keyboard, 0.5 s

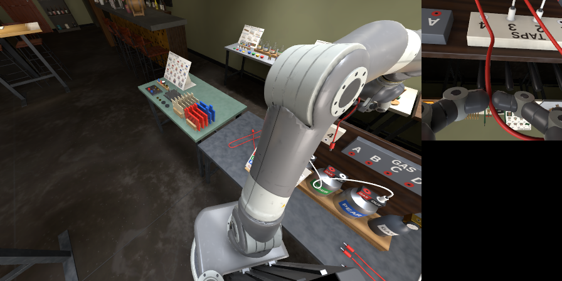R 605 356 487, 38 83 41, -70 -4 72, 1, tips 0 -15 158, 30 95 176, 0 9 161, -30 94 176. Base. Camera 1668, 0 77 64, 100 0 0

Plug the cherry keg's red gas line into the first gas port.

> a1 r2 s23 i4 e8 j4 x1
